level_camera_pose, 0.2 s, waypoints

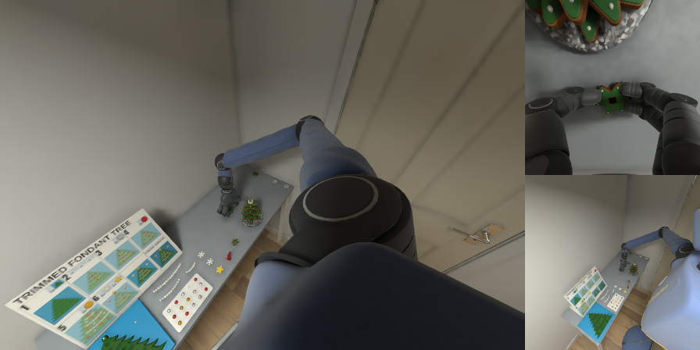R -194 893 642, -1 100 -1, -56 -1 -83, 30, tips 0 -28 158, 15 21 159, -15 28 160. Base. Head -55 43. Camera 898, 0 68 73, 100 0 0
R452723411499600499444499417030t500500500i500500500m500500500 B500500500 E500500

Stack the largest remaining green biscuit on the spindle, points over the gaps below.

R452720410499600499444499417015t500505498i500499499m500493498
